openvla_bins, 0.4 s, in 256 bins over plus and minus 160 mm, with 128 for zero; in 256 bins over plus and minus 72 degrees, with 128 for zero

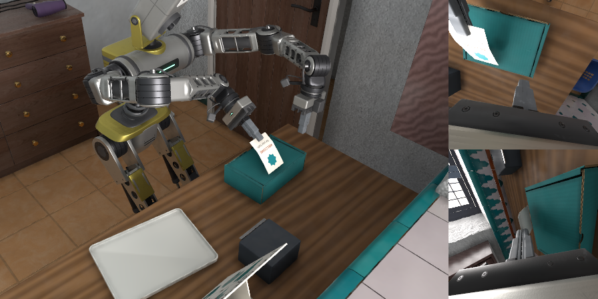R 104 -36 1310, 61 78 -12, -42 45 79, 0. L 244 -65 1339, -11 84 52, 65 -34 68, 0. Base. Camera 928, 3 -79 -61

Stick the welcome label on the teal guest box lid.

129 124 133 128 128 128 0 128 128 128 128 128 128 0 128 128 128
